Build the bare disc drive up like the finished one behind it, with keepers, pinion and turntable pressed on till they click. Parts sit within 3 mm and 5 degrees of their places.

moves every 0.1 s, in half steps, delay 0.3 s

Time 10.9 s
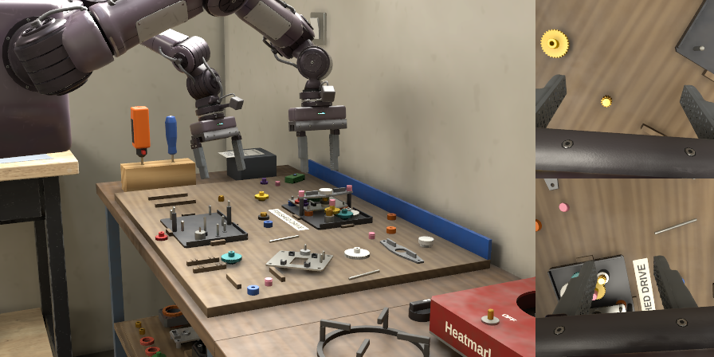C514 R524584607506598484407500464047e474491562 L469599665519596479427500432110e388498693

R590552500497404486500e520570482 L492514514502516501460e511518498
R584550499499418487500e515570489 L496506505502508501465e510512495
R573542500500436489500e506570502 L497500501
R549528499501458492500e500556513
R528518500501478496500e496538518 Le507504498
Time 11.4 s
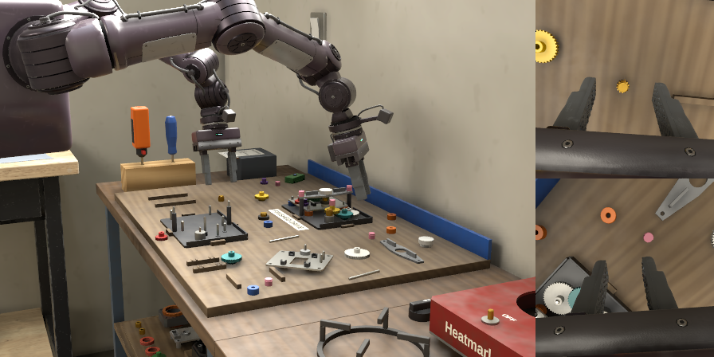C514 R550600607530595495484500401032e480511559 L467606672510596476407500462040e391504693

R510508497501492498500
R498500499
hold
hold
hold
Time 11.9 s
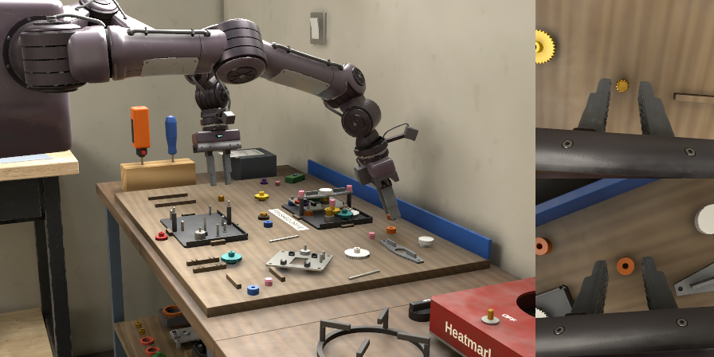C514 R561606608534594504512500401032e480518560 L467606672509597476407500463026e391504693

hold
R493498495
R491498495
R491496495
hold
hold
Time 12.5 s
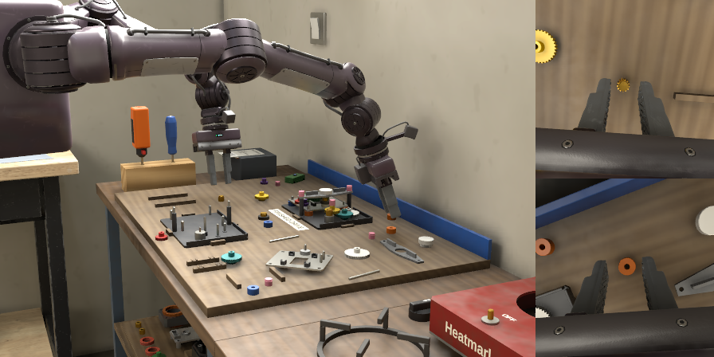C514 R561606608534594504512500401032e480518560 L467606672509597476407500463026e391504693

R496502499
R497514497
R497526497501498498500
R497532497
R498534495500500500468
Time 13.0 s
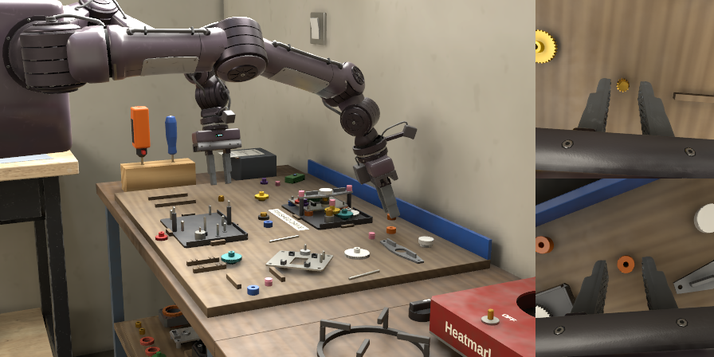C514 R560607608534594504512500401032e480519560 L467606672509597476407500463026e391504693

R497524497
R494514498
R494504498
hold
hold
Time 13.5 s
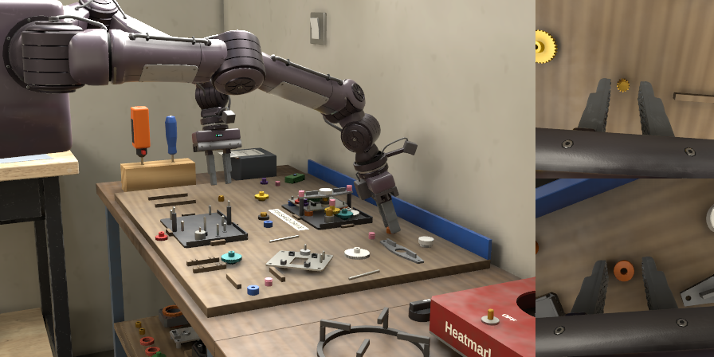C514 R561615607534594504512500401030e479524562 L467606672509597476407500463026e391504693

R493480497
R486464497
R462458494e516466459
R429460497e517464434
R404470498
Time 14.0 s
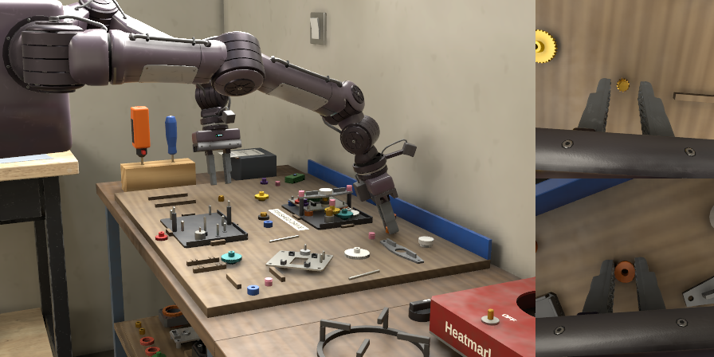C514 R560613608534594504512500401019e480521559 L467606672509597476407500463026e391504693

R387484500
R380492502
R380492502
R380492502
R380494502e499486497
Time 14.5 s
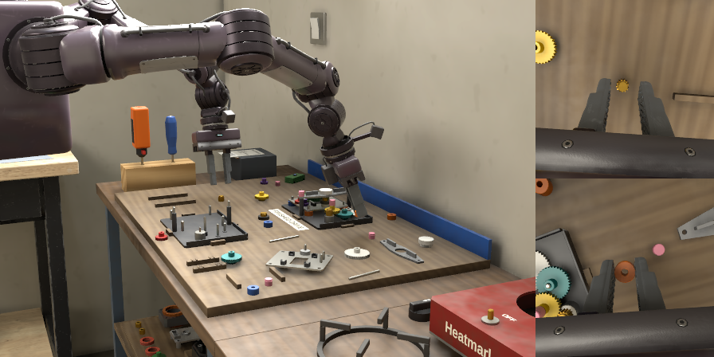C514 R537605607535594505512500401019e483512540 L467606672509597476407500463026e391504693

R380494502e498482506
R380494500e498488516
R380494500e499492521
R382492502e495482541
R382492502e488464560
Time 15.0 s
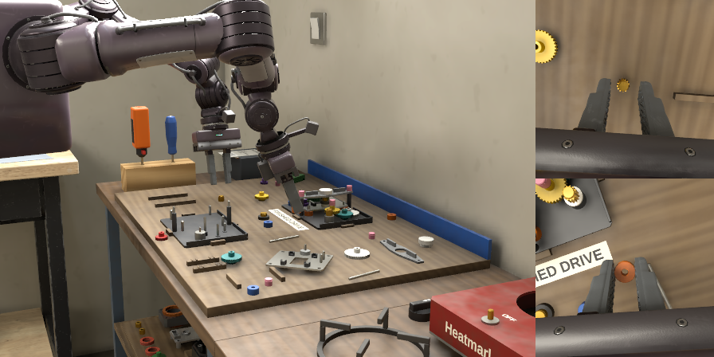C514 R505603608535594505512500401019e483508538 L467606672509597476407500463026e391504693

R382494502e479448573
R382492502e475456578
R385492499e470466579
R400500499e467474575
R422508498e466478566
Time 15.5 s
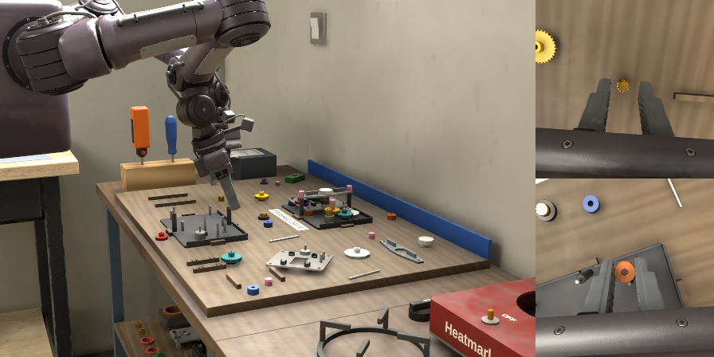C514 R472602609535594505513500401019e479498554 L467606672509597476407500463026e391504693

R453516499e479492544
R479524499e493510523
R494522498e501514509
R501512498
R501506498
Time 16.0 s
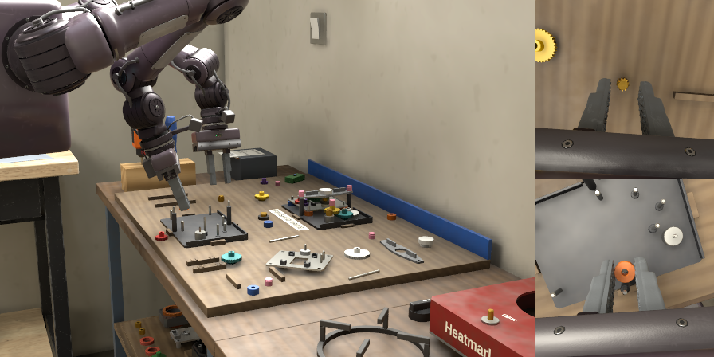C514 R451604609534594504512500401019e472495570 L467606672509597476407500463026e391504693

hold
hold
hold
R499500497
hold
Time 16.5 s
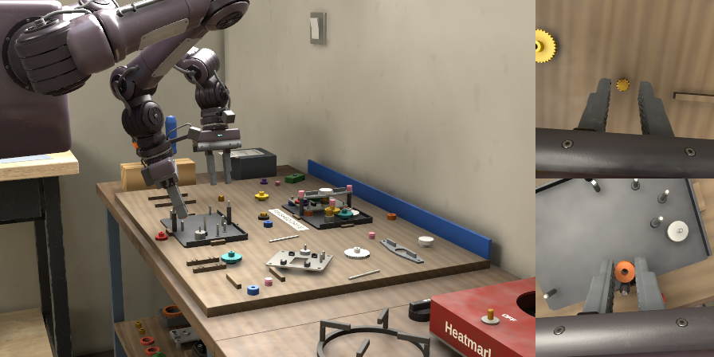C514 R451607609534594504512500401019e472496571 L467606672509597476407500463026e391504693

R496502499
R496504499
R498508499
R499510497
R499508497
R499508497
R497512497
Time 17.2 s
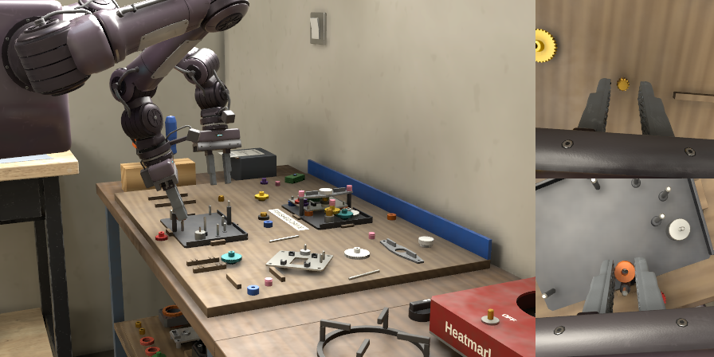C514 R451608609534594504512500401019e472497571 L467606672509597476407500463026e391504693

R497512497
R497510497
R496508499
R496508499
R497508497
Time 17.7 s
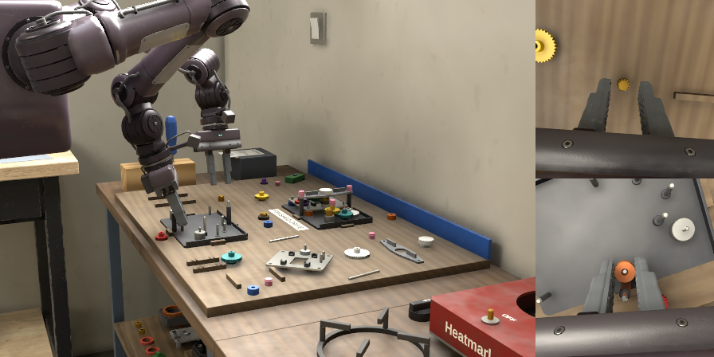C514 R451611609534594504512500401019e472500573 L467606672509597476407500463026e391504693

R497510497
R497510497
hold
hold
R499498497500500500500
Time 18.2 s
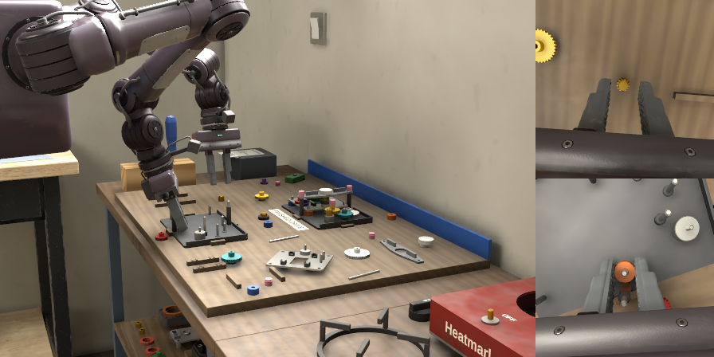C514 R451614609534594504512500401019e472502574 L467606672509597476407500463026e391504693

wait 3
R499498497500500500510 L499512497
R496500499500500500507 L501528498
L501536498
R497498497 L499534497501500498474
R499498497 L497526497
L498514499
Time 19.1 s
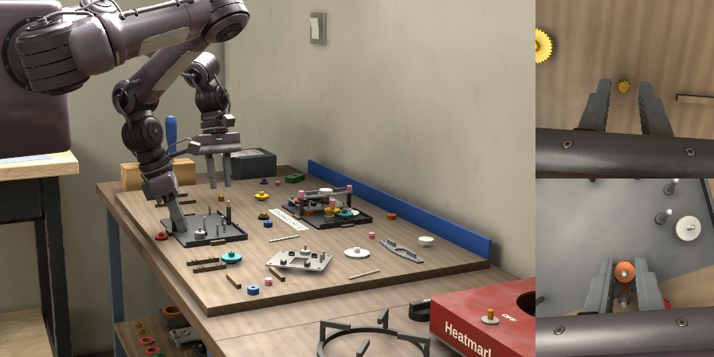C514 R451614609535594504512500401019e472502574 L467609672509597476407500463026e392506693

hold
L499500497
hold
hold
hold
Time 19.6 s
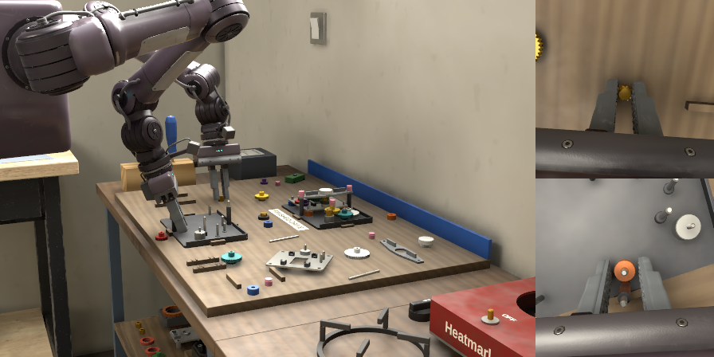C514 R451614609535594504512500401026e472502574 L467615672510597476407500463013e393510693

hold
R503498499
hold
R501498498
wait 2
R501476498
R506452500500500500506
R531432503500498500500
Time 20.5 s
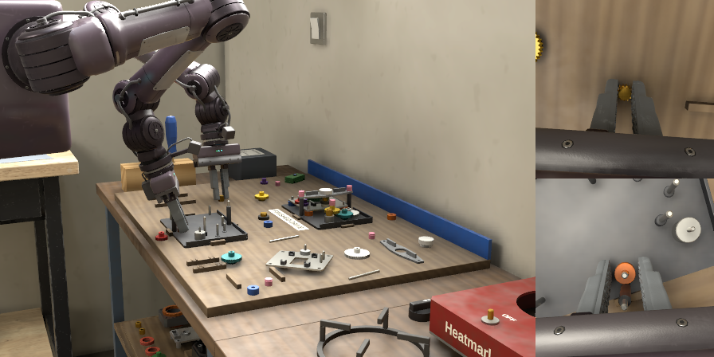C514 R451614609535594504512500401026e472501573 L467615672510597476407500463013e393510693

R561424508501494498500
R591446515501490496500
R614478521502488494500e514486441
R626496524501486492500e513496454
R626500524502482490500e516510459 L501496498
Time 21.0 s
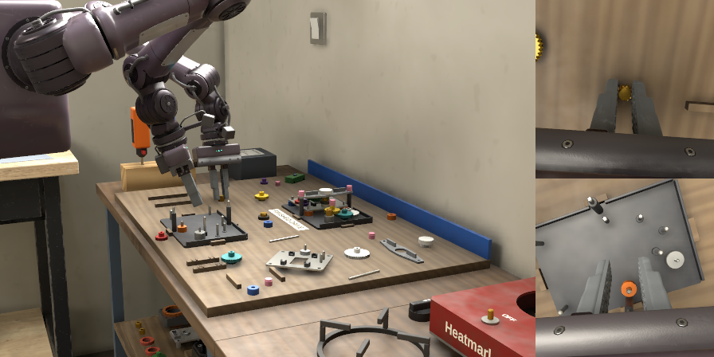C514 R464598612536593506517500401032e474491559 L467615672510597476407500463013e393510693

R624500523504482491500e523532457 L500482496
R624500523504482491500e525546456 L497466484
R624502523504480489500e519544467 L493466450
R624502523504478489500e515544476 L489474415
R626500524506480489500e513542483 L489480393
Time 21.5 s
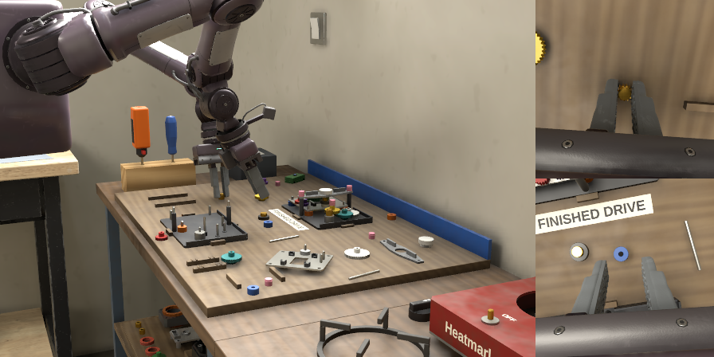C514 R496598618540591513530500405032e478493549 L467613672510597476407501463013e393509693

R625502526506480489500e510544495 L489482382
R623502525505480491500e508546507 L486482377
R621502524505482491500 L487482375
R620502528505484491500 L486482377
R613504528505486493500 L486482377
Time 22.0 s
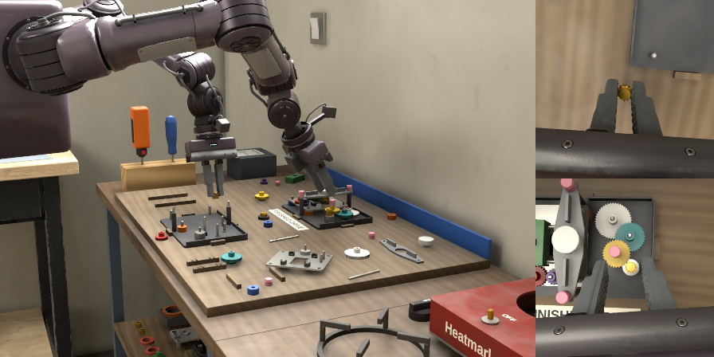C514 R535599625545586526550500413032e482507543 L465606642510597476407501463013e397505689

R592512522504490495500 L486482377
R566522517503492497500 L487482382
R534526513 L488486395
R505522508 L489496417498500499500
R494514504501500498500 L491510450
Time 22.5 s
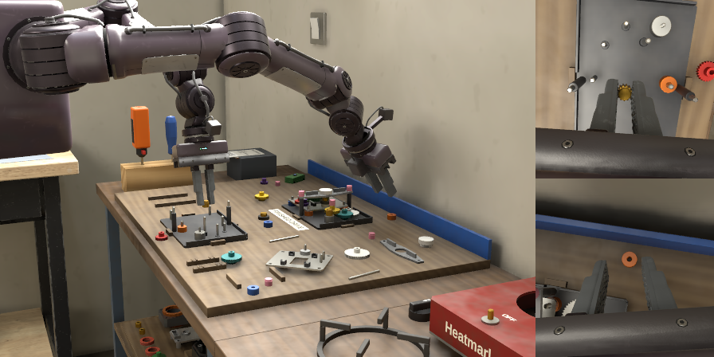C514 R563601631546583533559500419032e482515554 L462602611510597476407500463013e406506679

L495522479
R493500502 L497520497
L497512501
L497506501
L497502501
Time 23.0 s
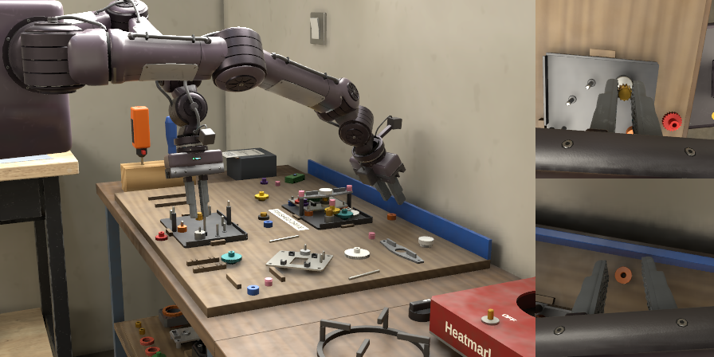C514 R566605632546582534560500420032e480522560 L460605595510596476407500463013e414509669

L497500501
hold
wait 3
R494496500
R491496501 L499498502
hold
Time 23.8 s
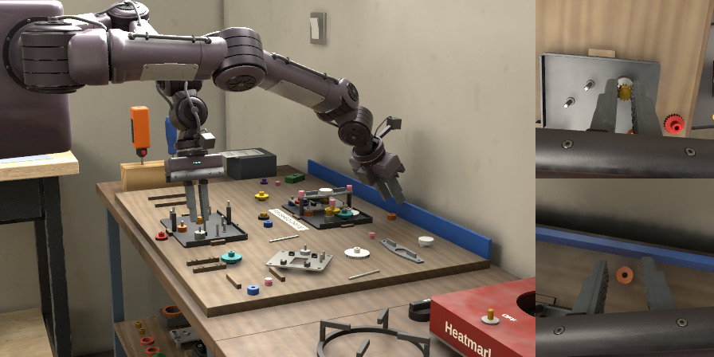C514 R566605632546582534560500420032e480522560 L460606595510596476407500463013e415510669

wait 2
L496500500
L496502500
L497504501
L497504501
L497504501
